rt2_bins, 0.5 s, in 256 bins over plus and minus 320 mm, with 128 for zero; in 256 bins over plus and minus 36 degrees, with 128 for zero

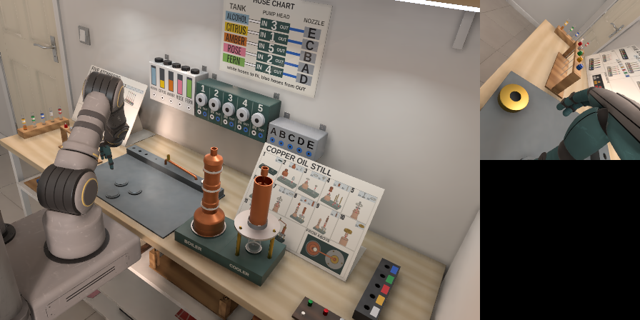R 421 383 858, -1 -1 -100, 32 95 -1, 72, tips 12 -3 105, 20 81 105, 6 82 105. Base. Camera -289 -685 1590, 73 48 -49, 59 -80 9

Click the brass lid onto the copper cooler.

0 114 144 112 128 128 149 27 128 128 128 128 128 128 128 128 128 128 128 128
